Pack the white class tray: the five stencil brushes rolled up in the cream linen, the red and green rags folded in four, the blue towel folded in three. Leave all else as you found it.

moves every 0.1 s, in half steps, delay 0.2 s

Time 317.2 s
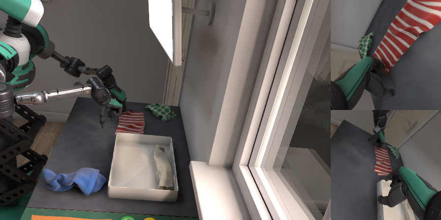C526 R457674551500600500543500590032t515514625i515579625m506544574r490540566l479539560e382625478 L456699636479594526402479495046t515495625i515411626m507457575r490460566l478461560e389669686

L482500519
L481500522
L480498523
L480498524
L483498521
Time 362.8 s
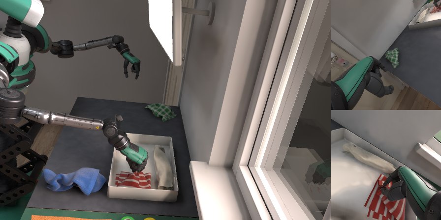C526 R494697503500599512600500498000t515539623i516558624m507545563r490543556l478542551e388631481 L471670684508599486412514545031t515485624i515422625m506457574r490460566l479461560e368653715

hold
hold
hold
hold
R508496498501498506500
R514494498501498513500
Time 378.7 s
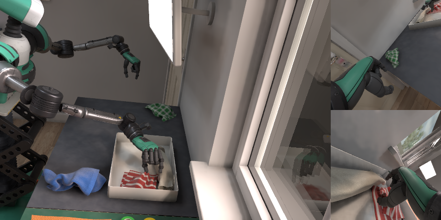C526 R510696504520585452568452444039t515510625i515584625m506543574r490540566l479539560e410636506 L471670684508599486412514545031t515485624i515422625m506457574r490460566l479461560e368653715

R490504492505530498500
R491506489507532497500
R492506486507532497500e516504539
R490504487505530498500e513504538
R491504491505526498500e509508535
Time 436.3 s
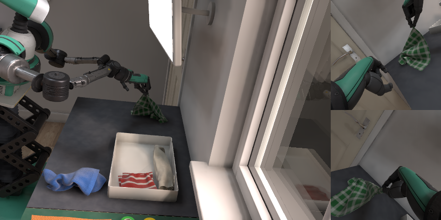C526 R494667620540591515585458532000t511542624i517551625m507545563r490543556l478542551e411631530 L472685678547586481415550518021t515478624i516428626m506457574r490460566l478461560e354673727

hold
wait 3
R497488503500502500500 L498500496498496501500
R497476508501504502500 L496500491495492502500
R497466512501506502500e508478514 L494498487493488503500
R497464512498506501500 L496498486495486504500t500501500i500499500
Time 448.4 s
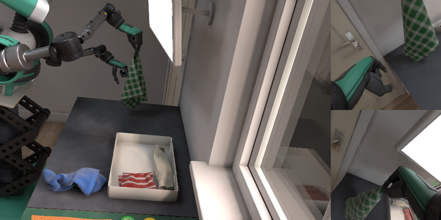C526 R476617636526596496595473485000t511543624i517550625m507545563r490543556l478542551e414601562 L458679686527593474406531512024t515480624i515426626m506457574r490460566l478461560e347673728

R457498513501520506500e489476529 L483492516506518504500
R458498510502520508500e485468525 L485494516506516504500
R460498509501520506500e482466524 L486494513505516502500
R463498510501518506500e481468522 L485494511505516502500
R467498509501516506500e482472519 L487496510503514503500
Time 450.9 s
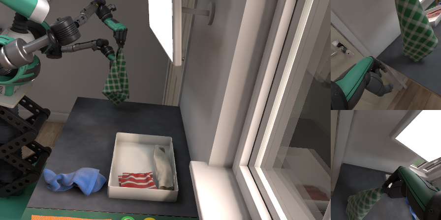C526 R457617641515599492588483455000t510543624i517550625m507545563r490543556l478542551e408590574 L450677693516596477412524541024t515480624i515426626m506457574r490460566l478461560e345664735

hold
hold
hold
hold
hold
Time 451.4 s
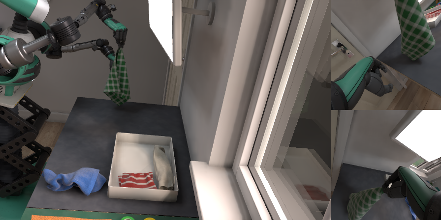C526 R457617641515599492588483455000t510543624i517550625m507545563r490543556l478542551e408590574 L450677693516596477412524541024t515480624i515426626m506457574r490460566l478461560e345664735

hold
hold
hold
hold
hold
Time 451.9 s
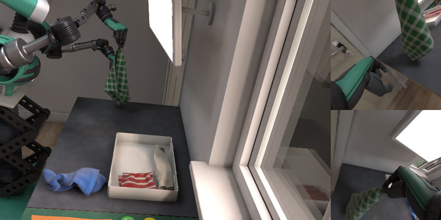C526 R457617641515599492588483455000t510543624i517550625m507545563r490543556l478542551e408590574 L450677693516596477412524541024t515480624i515426626m506457574r490460566l478461560e345664735

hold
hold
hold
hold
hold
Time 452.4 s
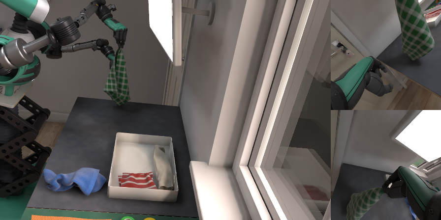C526 R457617641515599492588483455000t510543624i517550625m507545563r490543556l478542551e408590574 L450677693516596477412524541024t515480624i515426626m506457574r490460566l478461560e345664735

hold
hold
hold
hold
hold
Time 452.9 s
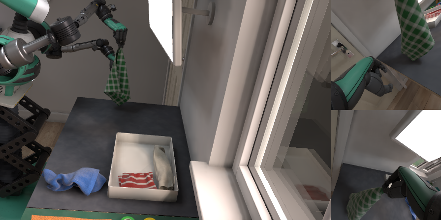C526 R457617641515599492588483455000t510543624i517550625m507545563r490543556l478542551e408590574 L450677693516596477412524541024t515480624i515426626m506457574r490460566l478461560e345664735

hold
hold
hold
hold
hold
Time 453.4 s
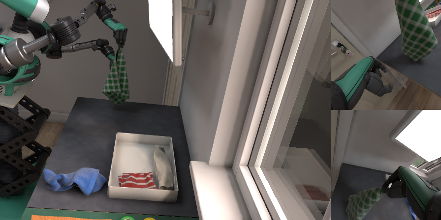C526 R457617641515599492588483455000t510543624i517550625m507545563r490543556l478542551e408590574 L450677693516596477412524541024t515480624i515426626m506457574r490460566l478461560e345664735

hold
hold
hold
R493498485499500498500e497490484
R489498472e491478467
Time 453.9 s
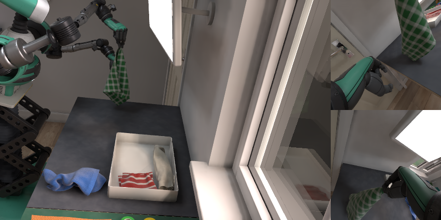C526 R457617641515599492588483455000t510543624i517550625m507545563r490543556l478542551e408590574 L450677693516596477412524541024t515480624i515426626m506457574r490460566l478461560e345664735

R486496460499498498500e487470457
R483496453e489478448
R481496449499498498500
R480498447
R481496449499498498500 L500498500
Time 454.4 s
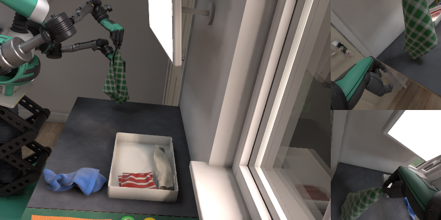C526 R453616631517598492588481456000t510543624i517550625m507545563r490543556l478542551e406585565 L450677693516596477412524541024t515480624i515426626m506457574r490460566l478461560e345664735

R482496451
R485494456498498501500
R486496465
R490498474497500499500
R494498483
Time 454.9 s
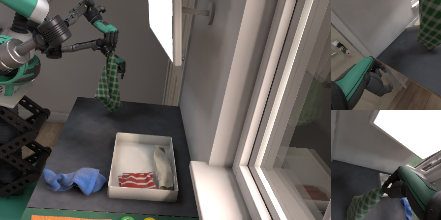C526 R449616619518598492589480458000t510543624i517550625m507545563r490543556l478542551e405585550 L450677693516596477412524541024t515480624i515426626m506457574r490460566l478461560e345664735

R498500492500500500500
hold
R503502503
R504504505e497494503
R507508506
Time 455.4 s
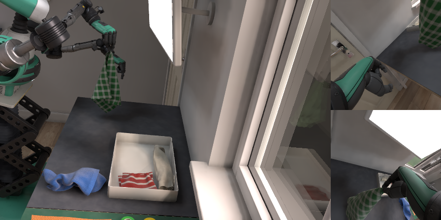C526 R448616615519598491588479458000t510543624i517550625m507545563r490543556l478542551e404585546 L450677693516596477412524541024t515480624i515426626m506457574r490460566l478461560e345664735

R510512508500498500500
R519522513499496498500
R527528516
R532534518499496498500
R537540523499494498500
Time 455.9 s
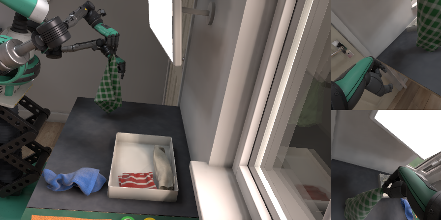C526 R452620618520598491589478460000t510543624i517550625m507545563r490543556l478542551e405586548 L450677693516596477412524541024t515480624i515426626m506457574r490460566l478461560e345664735

R540544526499492498500
R544548528500492496500
R549554530500492496500
R552556531500492496500e515524528
R553558533498492496500
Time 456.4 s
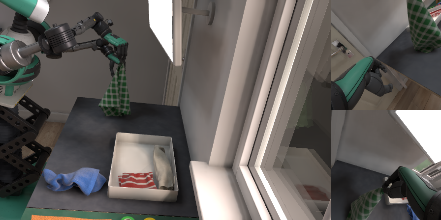C526 R463632625522597491591476465000t510543624i517550625m507545563r490543556l478542551e409591553 L450677693516596477412524541024t515480624i515426626m506457574r490460566l478461560e345664735

R555560534498490496500
R555560534500490496500
R554560532500490496500
R554560532500490496500
R552558531500490496500e509534540
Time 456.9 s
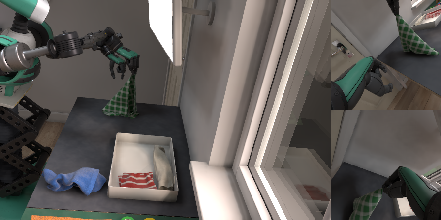C526 R478648634525597492593474473000t510543624i517550625m507545563r490543556l478542551e414600562 L450677693516596477412524541024t515480624i515426626m506457574r490460566l478461560e345664735

R549556530500492496500
R548552529502492495500
R545548526502492495500e507554530
R539542522500494496500e506562528
R532536518500496496500e503558525
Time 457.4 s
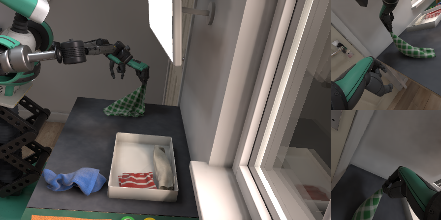C526 R492663642528596494594471481000t510543624i517549625m507545563r490543556l478542551e416610573 L450677693516596477412524541024t515480624i515426626m506457574r490460566l478461560e345664735

R527530516501496497500e499544522
R518516510e498524514
R505506502
hold
hold
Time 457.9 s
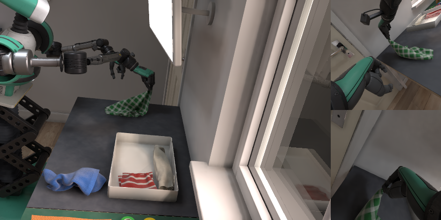C526 R499671647530595495594470484000t510543624i517549625m507545563r490543556l478542551e417623579 L450677693516596477412524541024t515480624i515426626m506457574r490460566l478461560e345664735

hold
hold
hold
R518500487498488496500 L496500491
R539502474499478494500e508520459 L494500483499498498500
R549506462500472496500 L495498476
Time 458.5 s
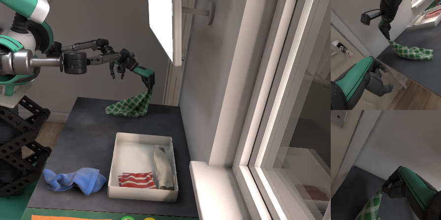C526 R499671647531595495594469486000t510543624i517549625m507545563r490543556l478542551e417623579 L450677693516596477412524541024t515480624i515426626m506457574r490460566l478461560e345664735

R547506459500472496500 L494498472499498498500
R537504457502474495500 L493502470498496496500
R528502454504476494500i503484493 L493502470498494496500
R523502450506478495500 L491502467498494496500
R520502447507478497500i503484493 L491502465498492496500
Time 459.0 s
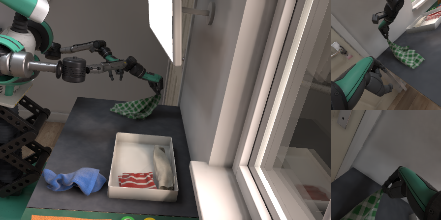C526 R511672636535594504593465510000t509543624i517548625m507545563r490543556l478542551e419627563 L449677685519595477411527538024t515480624i515426626m506457574r490460566l478461560e344665734

R514502445508478498500t508518494 L492504464498492495500
R510502445508480498500t508519494i503484493 L493504461498492495500
R503504444506480499500e490496441 L492506459498492496500
R498504444505480502500t508520494i503484493 L493506455500492496500
R496502443505482502500t509519494 L494506452499490494500
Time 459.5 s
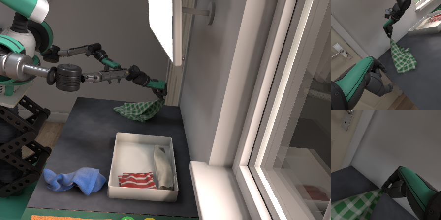C526 R515673623535592516589462524000t508543624i517546624m507545563r490543556l478542551e417629549 L447678676524594476410531531024t515480624i515426626m506457574r490460566l478461560e343669732

R495500441505482502500 L493506451498490495500
R492502444503482503500 L493506451498492496500
R493502446503482503500 L496504453500492496500
R494502454503486501500 L497502460500492496500
R494500463503488501500 L496504467498494496500
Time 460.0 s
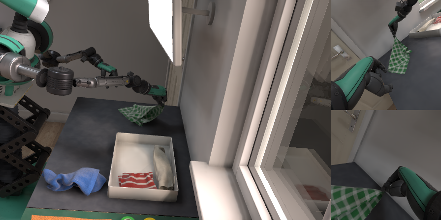C526 R513674608529592526585463538000t507548623i519538621m507546563r490543556l478542551e413627535 L446680663530593478409535523024t515480624i515426626m506457574r490460566l478461560e344676726

R495500480 L495502480
R498498492
hold
L501500502
hold
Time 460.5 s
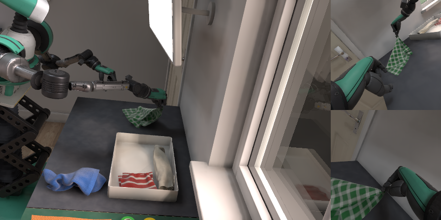C526 R512674602526592529582463543000t507548623i519538621m507546563r490543556l478542551e411628529 L445680658533592478409537520024t515480624i515426626m506457574r490460566l478461560e346681721

hold
R493494499500498500500 L504502489497492499500
R488490497500496500500 L509504476495486498500i500501500
R483486492500496500500 L512506468494482496500
R481484493500494500500 L513506466494478496500t500499500i500502500
R481482493500494500500 L513508461494476496500i500501500
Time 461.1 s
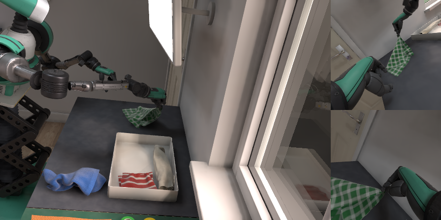C526 R511673602526592530581463544000t507548623i519538621m507546563r490543556l478542551e410628528 L447681655535591478409538514024t515480624i515426626m506457574r490460566l478461560e347683717

R479482492500494500500 L516508458493474494500i500501500
R479480492500492500500 L518508457492474493500
R479480492500492500500 L518508457492472493500
R478480490501494502500 L517508455492472493500
R477480493501492502500 L515508456494474492500i500501500e511518433
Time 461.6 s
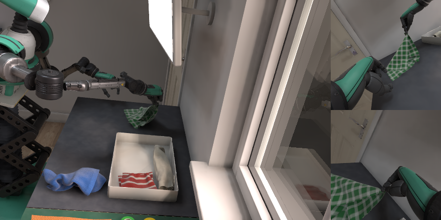C526 R506669600525592531579462549000t507548623i519538621m507546563r490543556l478542551e407627523 L451683645543588481410542491023t515480624i515427626m506457574r490460566l478461560e350693699

R479480492500492500500 L516508458494474492500e520508451
R479482492500494500500 L515508460494474492500e528502465
R481482493500494500500 L514506463497478493500t500499500e534498473
R482486495500494500500 L513506466497480493500e536496477
R485486496500496500500 L513506470498482495500e531494477
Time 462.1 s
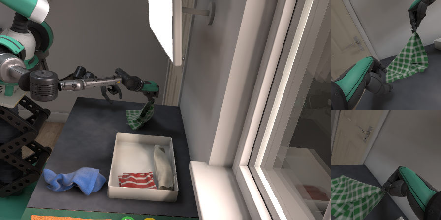C526 R500663597522592533575462554000t507548623i519538621m507546563r490543556l478542551e404626518 L456686634554583487419547466022t515480624i515428626m506457574r490460566l478461560e354697684

R487488495500496500500 L509506476498486495500e523494478
L504502485498492496500e512498488
hold
hold
hold
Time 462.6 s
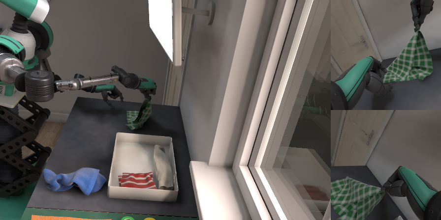C526 R496661596521592534573462557000t507548623i519538621m507546563r490543556l478542551e402626515 L459687627560580494427550453022t515479624i515428626m506457574r490460566l478461560e361696678

hold
R497496499 L507506490500496500500t500499500i500501500e518494496
R495494498 L513512481502490499500e534488489
R494492496 L520514476504486498500t500496500i500505499m500500499e534488473
R493492494 L522516472504484498500t500501500i500501500m499500500e528490456
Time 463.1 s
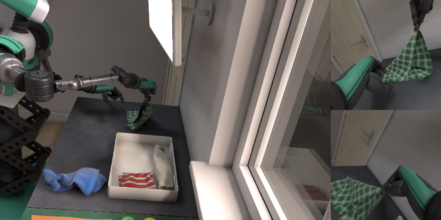C526 R496660596521592534573462557000t507548623i519538621m507546563r490543556l478542551e401626515 L460688626560580495428550452021t515478624i515428626m506457574r490460566l478461560e362696678

R493490494 L523518470504482498500t500500501m500500501e527490448
R494488496 L523518468504482498500t500501500m500500501e534484454
R494488496 L523516468504484498500t500499500e542476463
R492490497 L522516472503484501500e544474467
R493494499 L520514476503486501500i500501500e536476468
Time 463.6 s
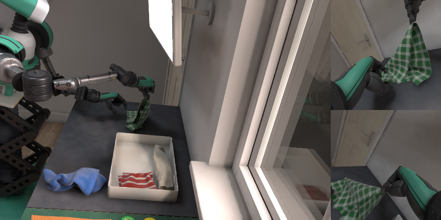C526 R494658595521592534573462557000t507548623i519538621m507546563r490543556l478542551e400625513 L467693618561579507438553443020t515478625i515429626m506457574r490460566l478461560e371692668

R495496498 L515510480502490499500e527480472
L508504490502494499500e515488484
L501502497
R500498500
hold
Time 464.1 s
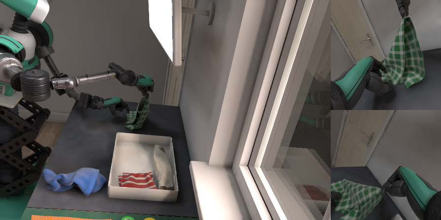C526 R493657594521592534573462557000t507548623i519538621m507546563r490543556l478542551e399624512 L471696613560579515444555438019t515477624i515430626m506457574r490460566l478461560e380687660

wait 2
L501500497
L507504492500498500500e515488495
L518508487501498502500e529478491
L526510484502496504500e534472487
L527512481502496504500e533470481
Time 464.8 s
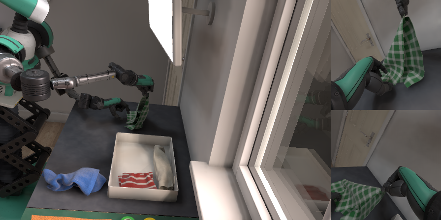C526 R493657594521592534573462557000t507548623i519538621m507546563r490543556l478542551e399624512 L471696612560579515444555438019t515477624i515430626m506457574r490460566l478461560e381686660

L526510484e527470481
L524508489501498502500e521474484
L522504499e517480490
R498500501 L519502507500498500500e515486500
L518500511e516488506
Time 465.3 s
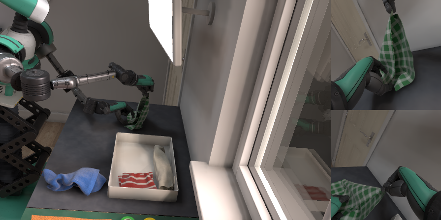C526 R493656594521592534573462557000t507548623i519538621m507546563r490543556l478542551e399624512 L478699608557580518445554437019t515477624i515430626m506457574r490460566l478461560e389678655

L517502514500498500500e515490509
L515500513e512490508
L510500513e510492508
L506498508
hold
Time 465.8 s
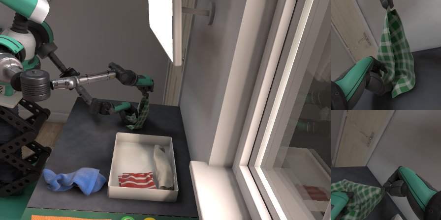C526 R493657594521592534573462557000t507548623i519538621m507546563r490543556l478542551e399624512 L483700611557580519446554436018t515477624i515430626m506457574r490460566l478461560e393674656

L500500500
L500500500
L499500498500498500500
L494500492504494500500t500499500
R500496500 L488500483506488499500i500502500e505482467
R500494500 L485500481508486498500i500501500e508476459
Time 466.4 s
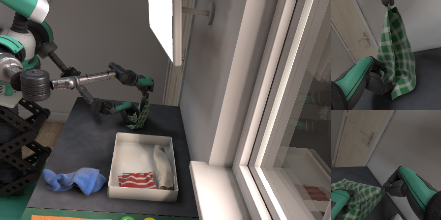C526 R493657594521592534573462557000t507548623i519538621m507546563r490543556l478542551e399624512 L484700612557580520446554436018t515477624i515430626m506457574r490460566l478461560e393674657

R499492503 L487498482508486498500e504474456
R499486503 L492496486506486499500e501474460
R499482503e501486502 L494496492504488500500e500476467
R499480503 L496498495503492501500e502480475
R499480503 L497498497503494501500
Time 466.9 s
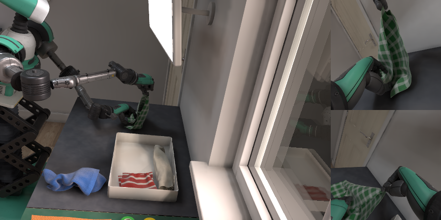C526 R493655595521592534573462557000t507548623i519538621m507546563r490543556l478542551e399624512 L481700608555578531454559434016t515475624i515431626m506457574r490460566l478461560e394668646

R499488503
L500500500500498500500
hold
hold
hold
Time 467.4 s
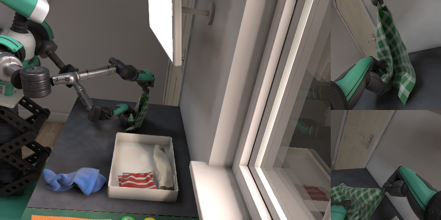C526 R493651595521592534573462557000t507548623i519538621m507546563r490543556l478542551e399621513 L480700607553577536457560432017t515475624i515431626m506457574r490460566l478461560e394665642

hold
hold
hold
hold
hold
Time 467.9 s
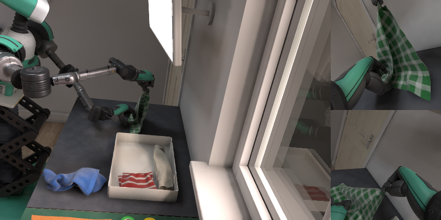C526 R493651595521592534573462557000t507548623i519538621m507546563r490543556l478542551e399621513 L480700607553577535457560432017t515475624i515431626m506457574r490460566l478461560e394665642

hold
L500498500
L503498497499504498500
L507500492498508496500e508496507
L509500491498508496500e510494507
L511498495497506497500e507494506
L512500501e507494506
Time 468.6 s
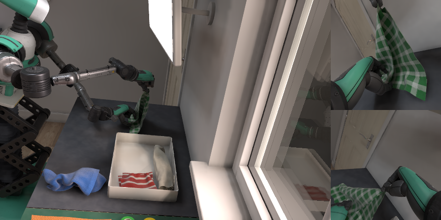C526 R493651595521592534573462557000t507548623i519538621m507546563r490543556l478542551e399621513 L481700606555576533456560434017t515475624i515431626m506457574r490460566l478461560e395664642

L510498507e507492506
L509500511e509494511
L509498516e511496515
L507498516e509496516
L506498513e508496512
